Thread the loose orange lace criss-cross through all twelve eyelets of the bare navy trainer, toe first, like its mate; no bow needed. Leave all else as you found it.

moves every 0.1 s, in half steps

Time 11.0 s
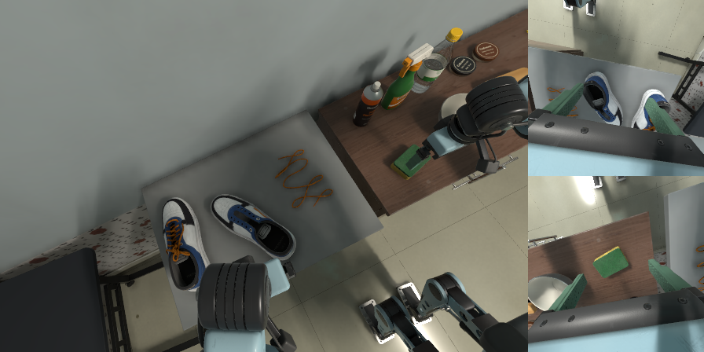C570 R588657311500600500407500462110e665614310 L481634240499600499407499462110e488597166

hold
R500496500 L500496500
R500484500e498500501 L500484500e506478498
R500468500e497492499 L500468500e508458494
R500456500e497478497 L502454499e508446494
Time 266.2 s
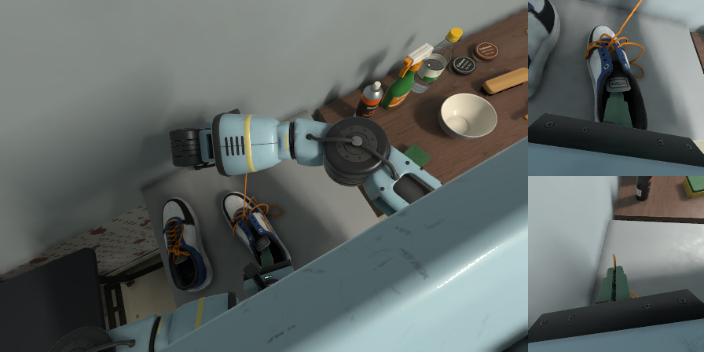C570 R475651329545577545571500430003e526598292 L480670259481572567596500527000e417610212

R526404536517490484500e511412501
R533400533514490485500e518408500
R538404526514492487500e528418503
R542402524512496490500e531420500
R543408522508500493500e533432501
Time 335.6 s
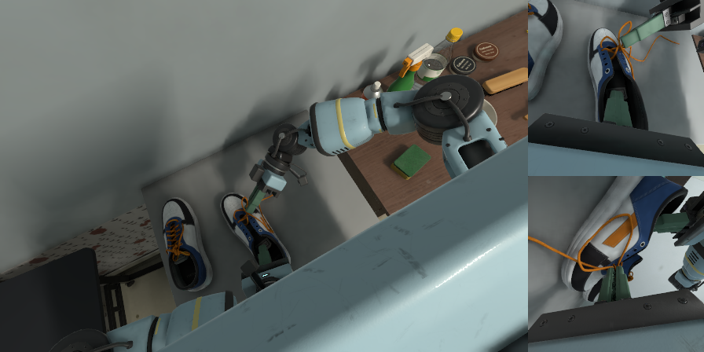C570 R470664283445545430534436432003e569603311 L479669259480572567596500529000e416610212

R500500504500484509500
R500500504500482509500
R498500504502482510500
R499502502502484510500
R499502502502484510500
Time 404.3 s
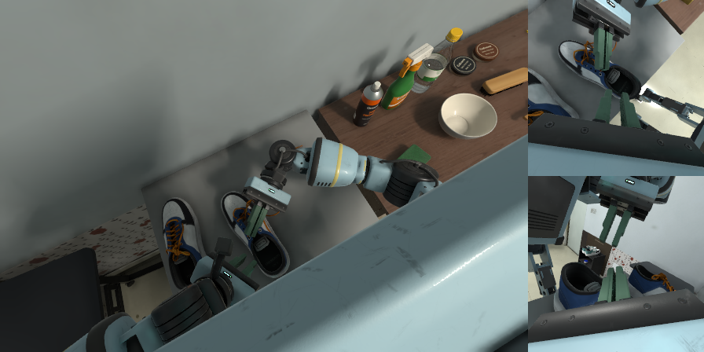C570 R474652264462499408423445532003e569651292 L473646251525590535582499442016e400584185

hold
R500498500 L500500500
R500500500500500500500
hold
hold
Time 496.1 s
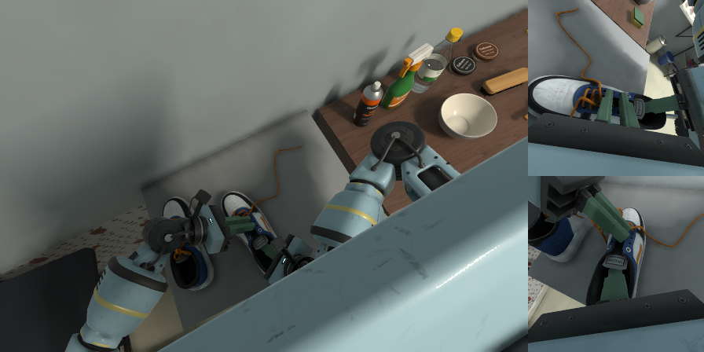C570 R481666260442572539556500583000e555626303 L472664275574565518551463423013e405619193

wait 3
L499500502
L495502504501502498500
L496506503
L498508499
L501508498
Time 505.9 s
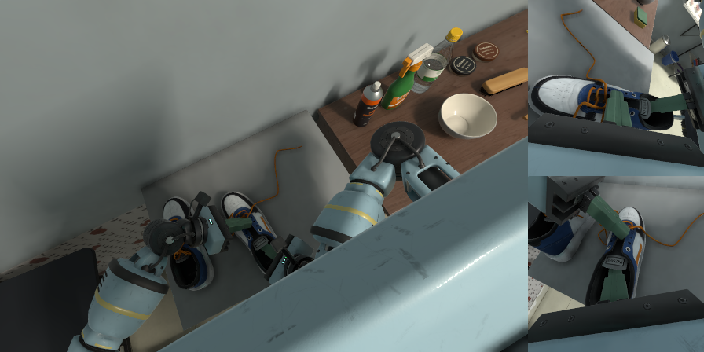C570 R481666260442572538556500583000e555626303 L471666275572566521553467422000e405620192

L496488503492504494500
L494486504
L494486499
L490486497
L489490495
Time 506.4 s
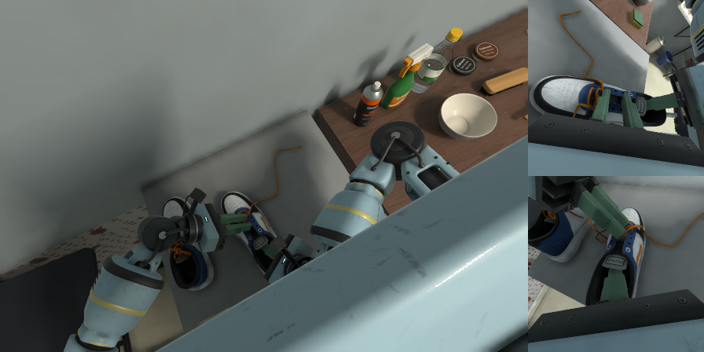C570 R481666260442572539556500583000e555626303 L469663275574564517550463422022e405619193

hold
L498498499
hold
hold
hold
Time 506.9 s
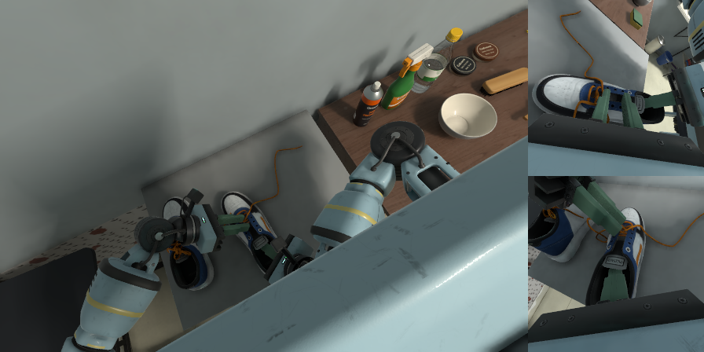C570 R481666260442572539556500583000e555626303 L469663275575564517550463422022e405619192

hold
hold
hold
hold
hold
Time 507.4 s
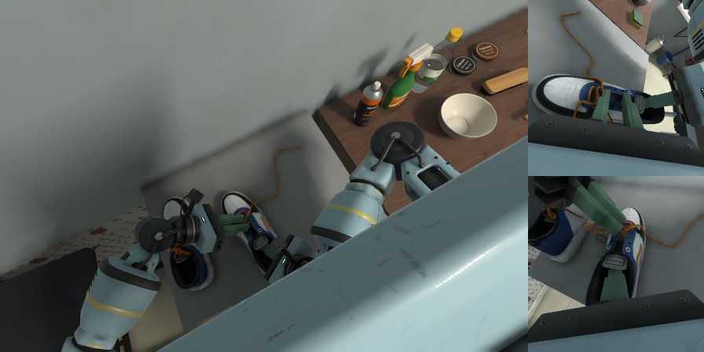C570 R481666260442572539556500583000e555626303 L469663275575564517550463422022e405619192

hold
hold
hold
L492488503503500504500
L484478510506500505500
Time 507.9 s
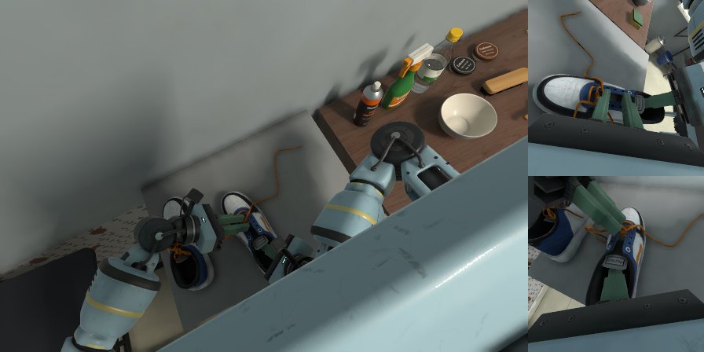C570 R481666260442572539556500583000e555626303 L468662275574565518551463422022e404618192

L471482517
L463496524502500501500
L459506528
L458512530
L461518527
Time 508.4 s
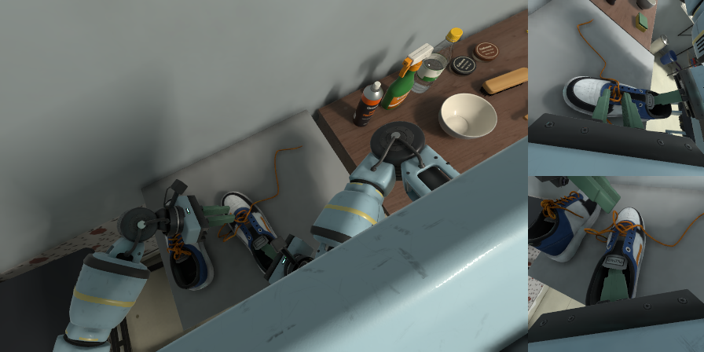C570 R481666260442572539556500583000e555626303 L458661281573566519551466421022e406618195

L470522523
L482518513
hold
hold
hold
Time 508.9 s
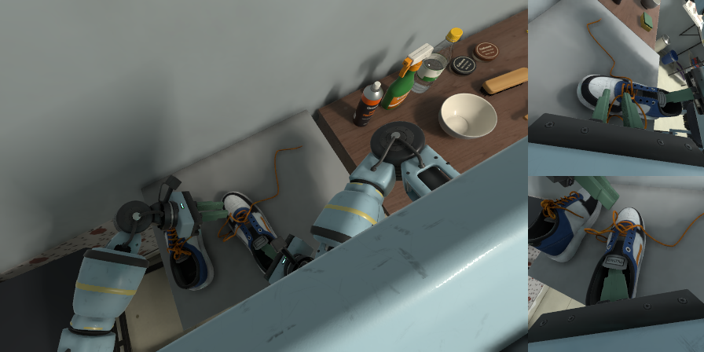C570 R481666260442572539556500583000e555626303 L454664284573566519551466421022e408619197

L485504494502500501496
L471508487
L473516486500498500500
L489522490
L499528493
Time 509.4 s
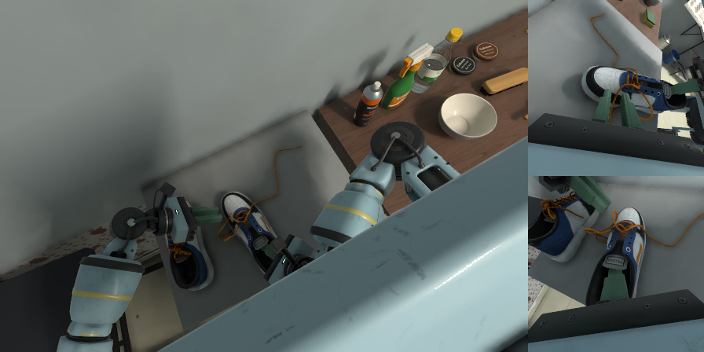C570 R481666260442572539556500583000e555626303 L450668281573566520552467421018e406621194

L503528495
L506524496
L509518500
L513510505
L515508506
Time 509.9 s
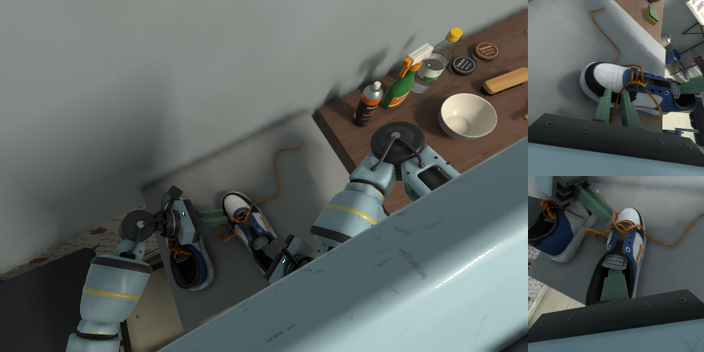C570 R481666260442572539556500583000e555626303 L452672281573566520552466421018e407624194

L512504504
hold
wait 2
L501500498
L504502497
L505504498
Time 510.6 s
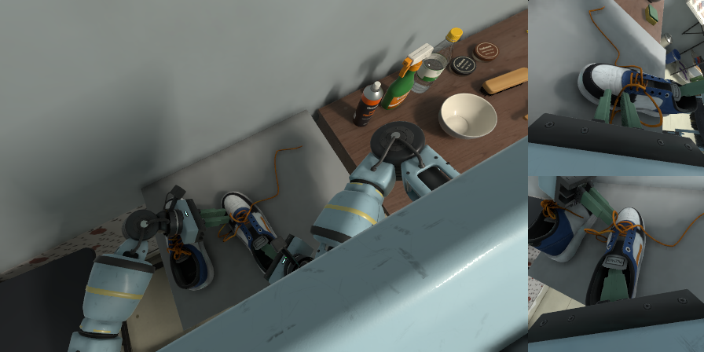C570 R481666260442572539556500583000e555626303 L453673281573566520552467421018e408624195

L507506499
L509506500
L507506499
L500500500
hold
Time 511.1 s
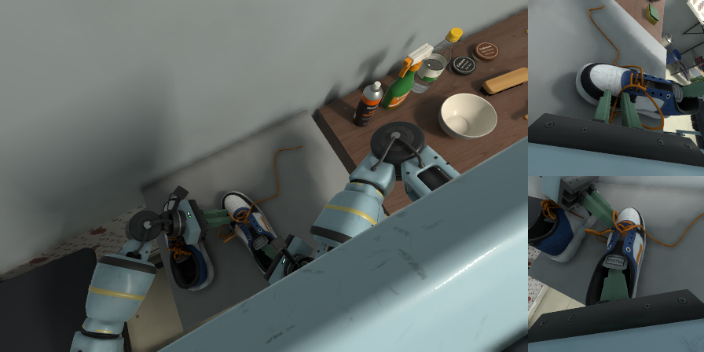C570 R481666260442572539556500583000e555626303 L454674281573566520552467421018e408625195

hold
hold
hold
hold
hold
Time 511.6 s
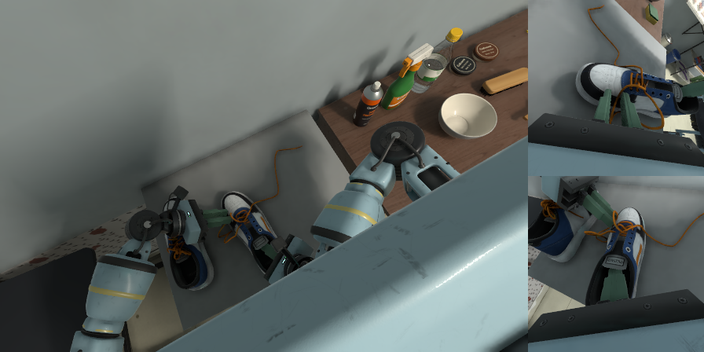C570 R481666260442572539556500583000e555626303 L454674281573566520552467421018e408625195

hold
hold
hold
hold
L500496500
L498490499
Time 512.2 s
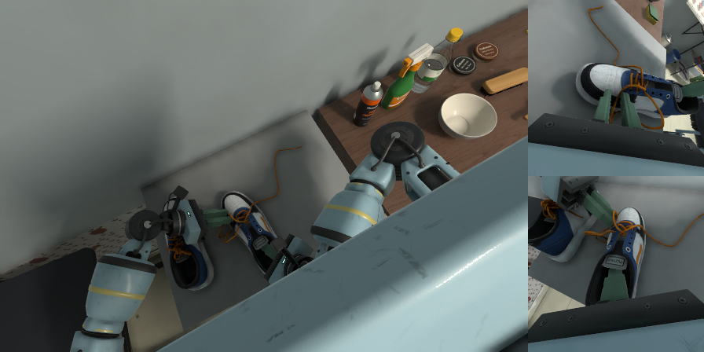C570 R481666260442572539556500583000e555626303 L455674281573566520552467421018e408624195

L500488500
L503490499
L506492501
L508494502
L510496503
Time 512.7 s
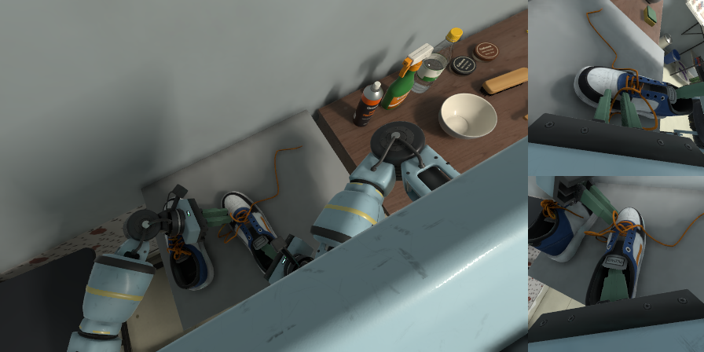C570 R481666260442572539556500583000e555626303 L455671281573566520552467421018e408623195

L509498505
L507498504
hold
hold
L500500500
L502498501
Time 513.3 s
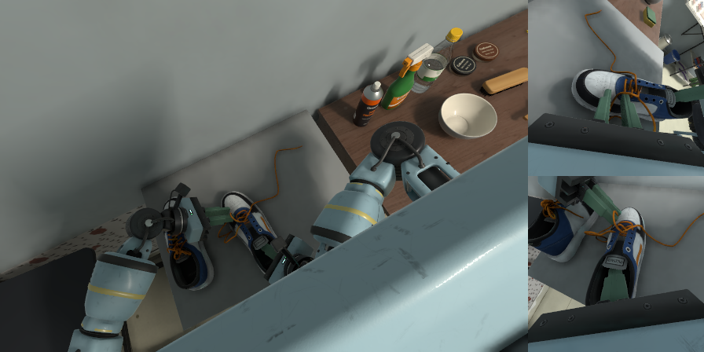C570 R481666260442572539556500583000e555626303 L457671282573566520552467421018e408623195

L504498502500500500488
L504498502
hold
hold
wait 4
L495496506
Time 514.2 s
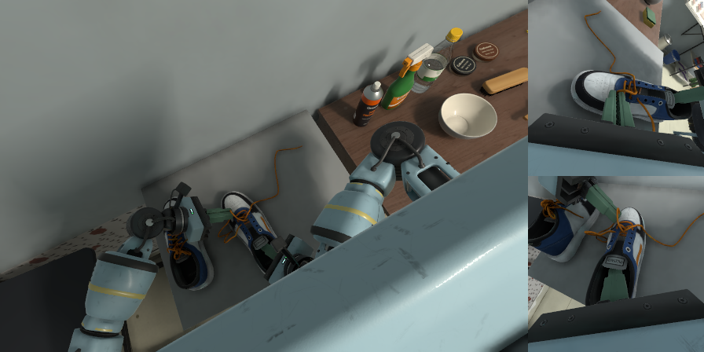C570 R481666260442572539556500583000e555626303 L457670282573566520552467421003e408623196

L489494512
L488494519
L492498520
L493500521
L493502519
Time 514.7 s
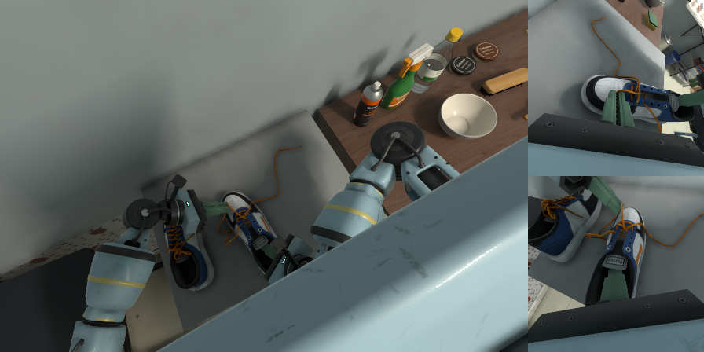C570 R481666260442572539556500583000e555626303 L455669287573566520552466421003e410623200

L495502513
hold
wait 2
L497500501
L495500502
L493500505
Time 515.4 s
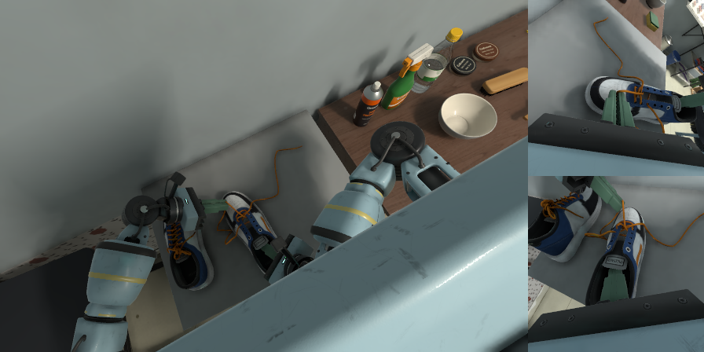C570 R481666260442572539556500583000e555626303 L454670289573566520552467421003e412623201

L493500505
L495498506
hold
hold
L498502499
hold
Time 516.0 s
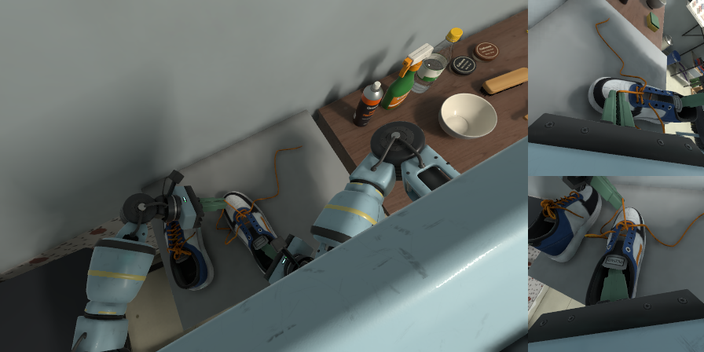C570 R481666260442572539556500583000e555626303 L453669290573566520552467421003e412622202

hold
L500500500500500500513
hold
hold
hold
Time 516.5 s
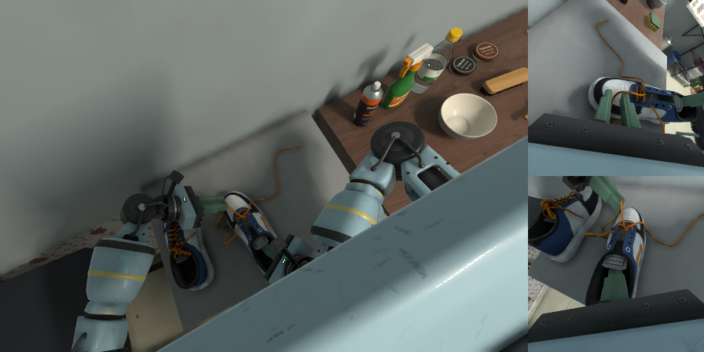C570 R481666260442572539556500583000e555626303 L453669290573566520552467421016e412622202

L498498499
L489488495
L483474489500500500497
L495460484
L516454477
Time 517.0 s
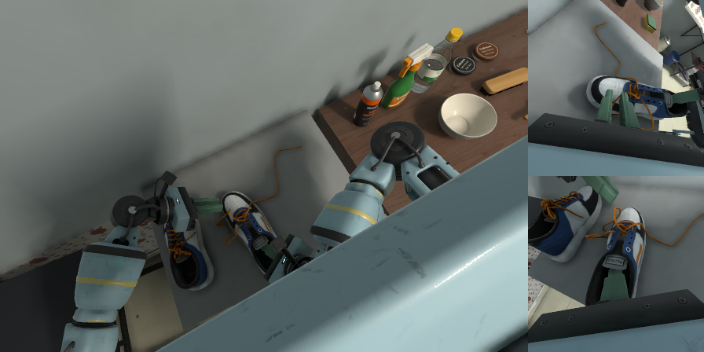C570 R481666260442572539556500583000e555626303 L451664288573566520552467421013e410620200

L532460469
L543472461
L552486459
L559496460
L550506474
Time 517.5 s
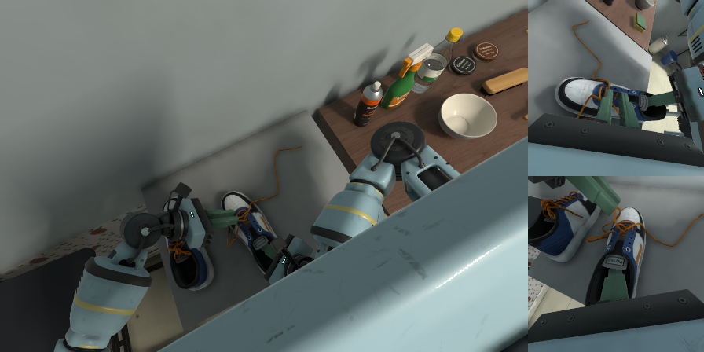C570 R481666260442572539556500583000e555626303 L464658277572566520552467421013e405618192

L535510489e500500500
L524522497
L516530499
L507524499
hold
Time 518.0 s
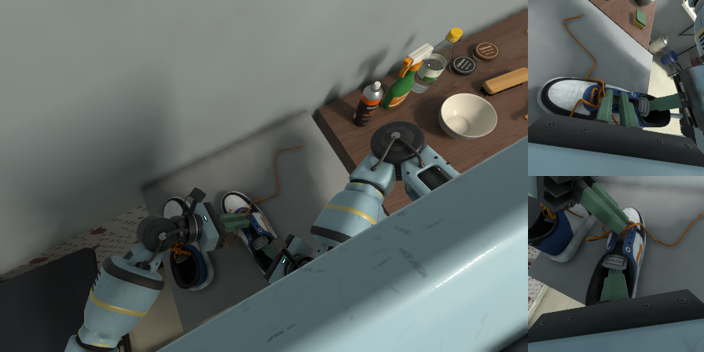C570 R481666260442572539556500583000e555626303 L469664276573566520552467421013e405620192

hold
hold
L501502503500500500487
L504504505
L507506504
L506506501
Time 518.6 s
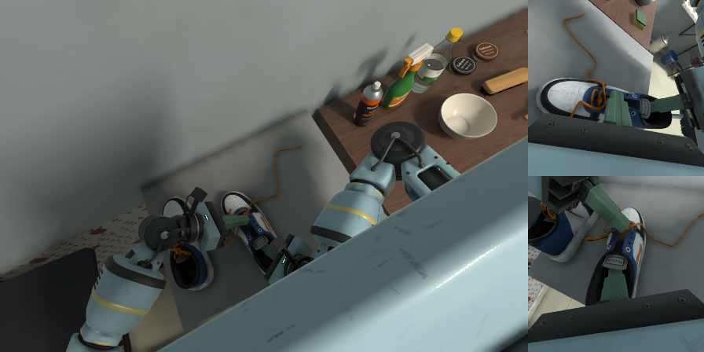C570 R481666260442572539556500583000e555626303 L470664277573566520552467421000e406621193

L504508500
L504508500
L503510499
L502510496
L502508496
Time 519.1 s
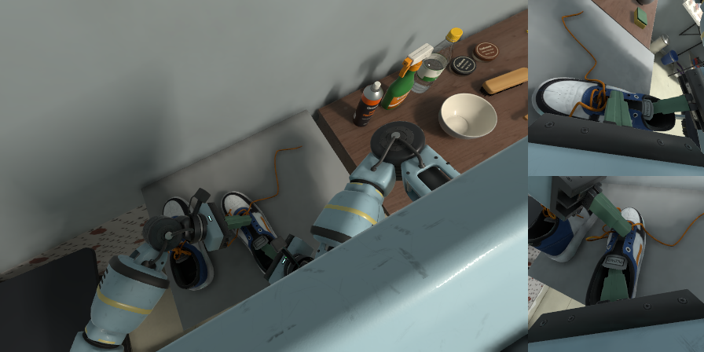C570 R481666260442572539556500583000e555626303 L471666277573566520552467421000e406622193

hold
L500500500
hold
hold
hold
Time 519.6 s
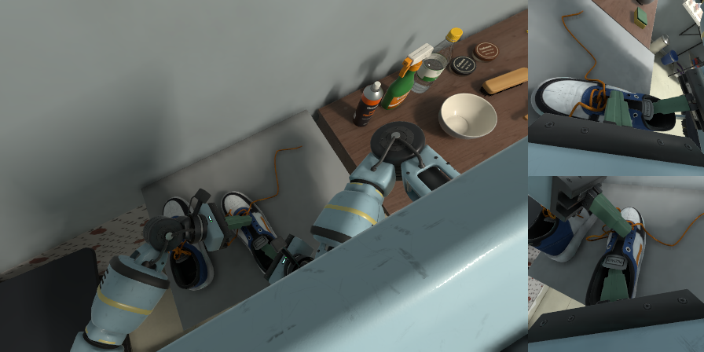C570 R481666260442572539556500583000e555626303 L471667277573566520552467421000e406622193

hold
hold
L499500497
L499500493
L500500491
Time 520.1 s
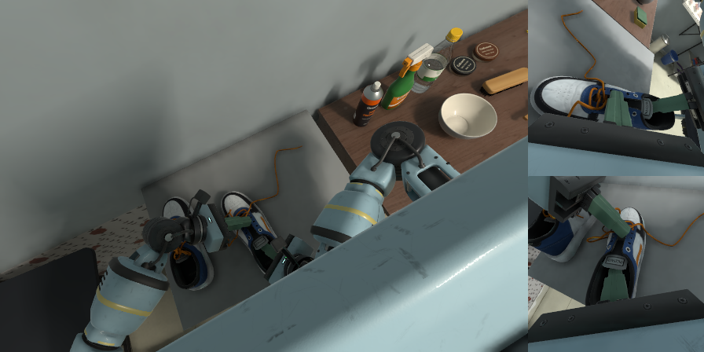C570 R481666260442572539556500583000e555626303 L471666276573566520552467421000e406622193

L500500491
L499500493
L499500493
L500498491
L502498492
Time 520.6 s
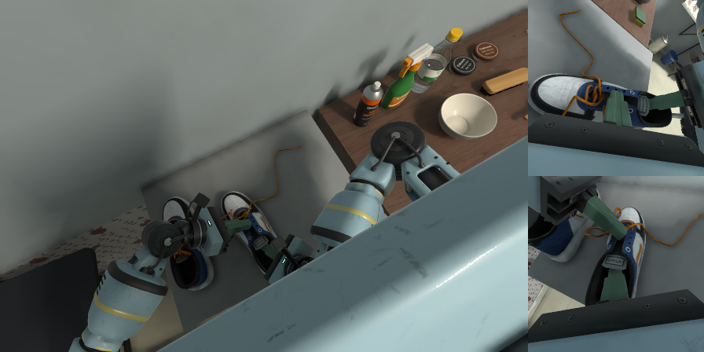C570 R481666260442572538556500583000e555626303 L471666274573566520552467421000e405622191

hold
hold
hold
hold
hold
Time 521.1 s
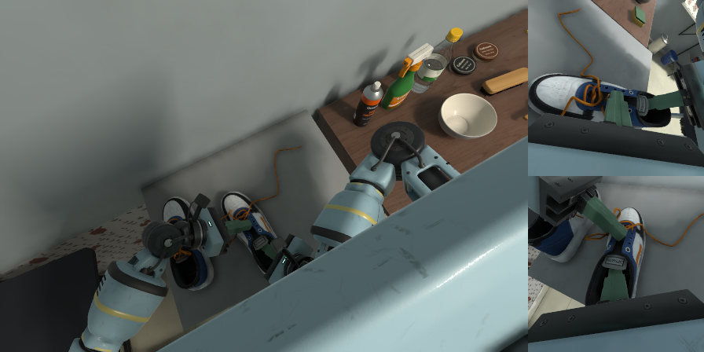C570 R481666260442572539556500583000e555626303 L471666274573566520552467421000e405621191

L497494501498500499513
L494488504
L491484509
L490486511
L494490508
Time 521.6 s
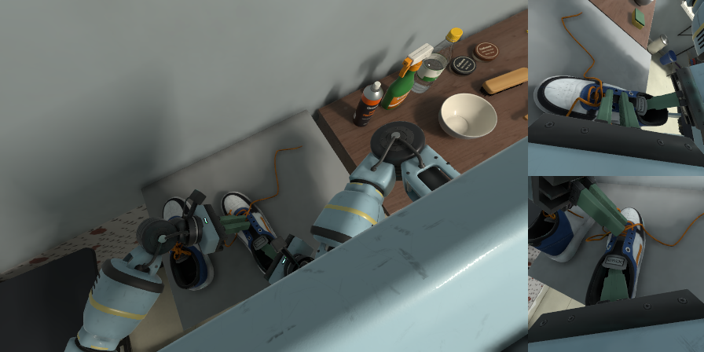C570 R481666260442572539556500583000e555626303 L469663275573565519552466421013e405620191

hold
hold
hold
L488498492500500500503
L480496485
L476498485
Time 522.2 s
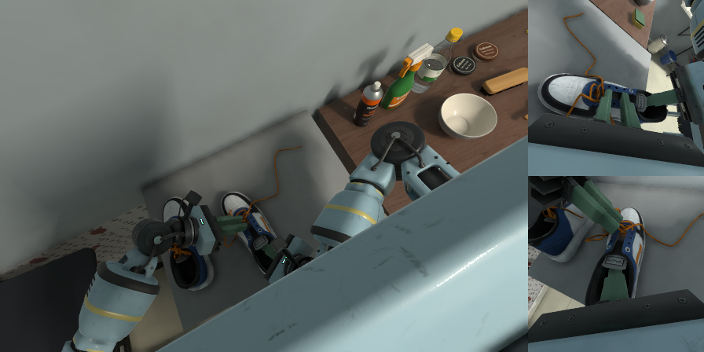C570 R481666260442572539556500583000e555626303 L467662274573565520552466422016e404620190

L479502489
L479504496
L482506500
L489506499
hold
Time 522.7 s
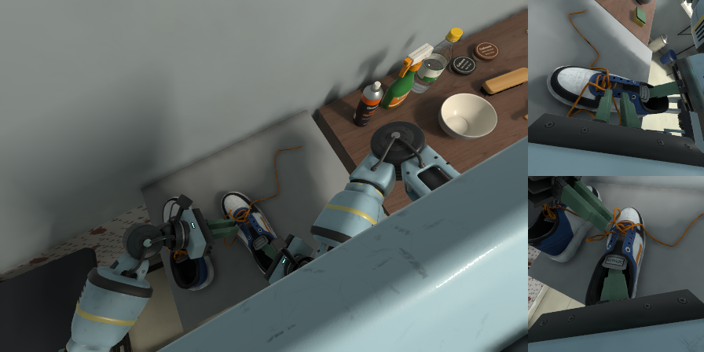C570 R481666260442572539556500583000e555626303 L462663273573565519552466422016e403620187

hold
hold
L513496500500500500497
R500498500 L529494501
R499496502 L533498506
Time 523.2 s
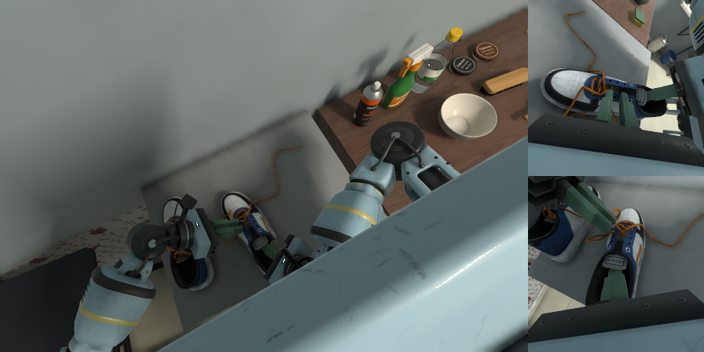C570 R481666260442572539556500583000e555626303 L466663273573565519552466422013e403620188

R499496502 L530506511
L520512510
L509514505
L504510502
hold
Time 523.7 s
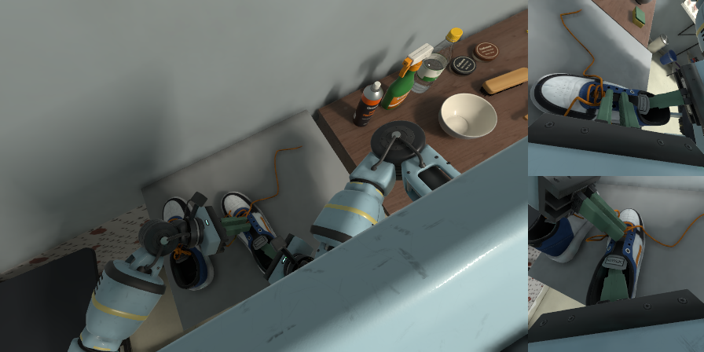C570 R481666260442572539556500583000e555626303 L470665274573565519551466421013e405622191

hold
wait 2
L502504501
L503506504
L500506504
L496504507
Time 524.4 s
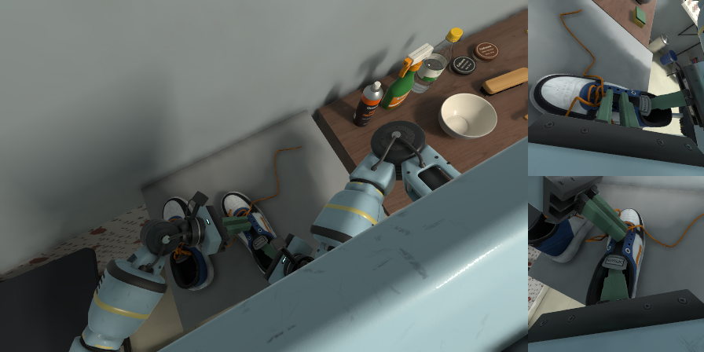C570 R481666260442572539556500583000e555626303 L470666275573565520552466421013e405622191

L495504509
L496504507
L497504505
L500506504
L505506503
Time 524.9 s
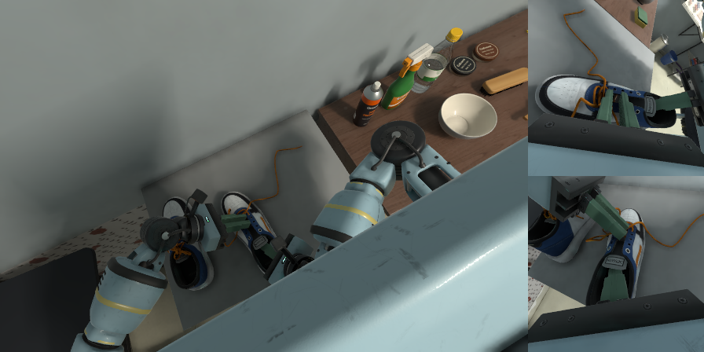C570 R481666260442572539556500583000e555626303 L469667277573565519552466421013e406623193

L506508501
L504508497
L500500500
hold
hold
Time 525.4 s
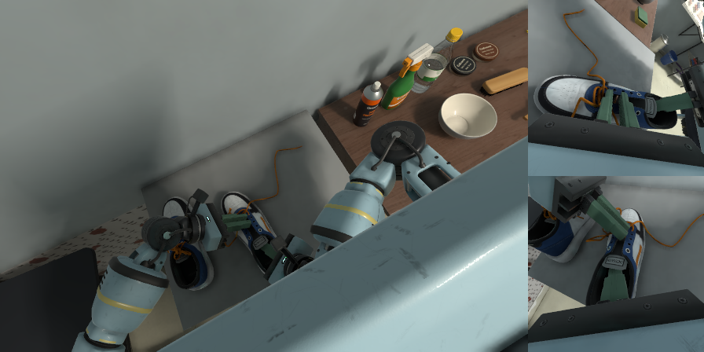C570 R481666260442572539556500583000e555626303 L469667277573565519552466421013e406623193

hold
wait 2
L503500499
R500498500 L503502499500500500496
L504502500
hold
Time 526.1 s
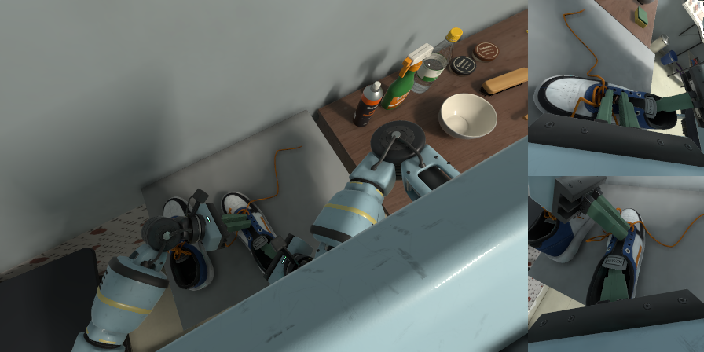C570 R481666260442572539556500583000e555626303 L469667277573565520552466421013e406623193

hold
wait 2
L503502499
hold
hold
L503502499500500500492
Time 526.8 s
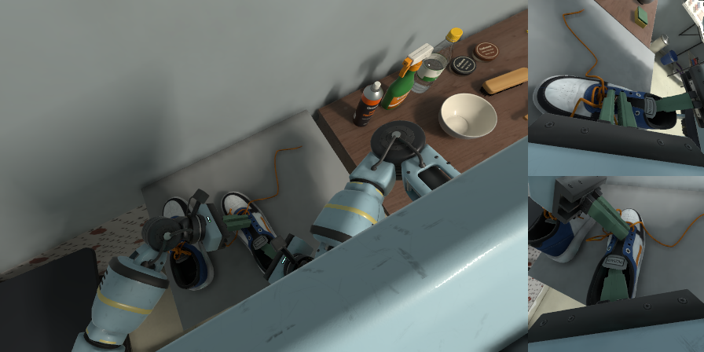C570 R481665260442572539556500583000e555626303 L470667277573565520552466421007e406623193

hold
hold
hold
hold
hold
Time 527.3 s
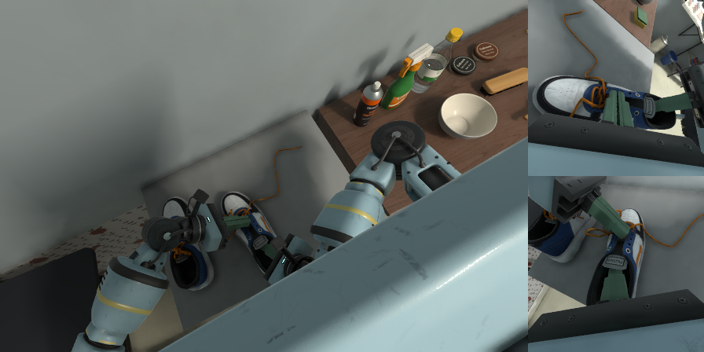C570 R481665260442572538556500583000e555626303 L470667277573565520552466421001e406623193

hold
hold
hold
hold
hold
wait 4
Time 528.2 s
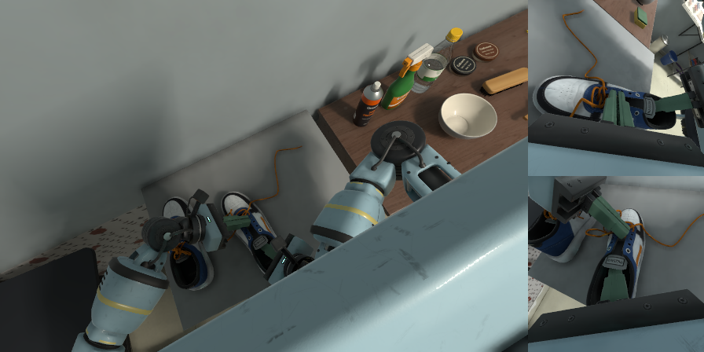C570 R481665260442572538556500583000e555626303 L470667277573565520552466421002e406623193

R500502500 L502504501499502502500
L500502500
R500504500 L500500500
R500504500 L500498500502500501500
hold
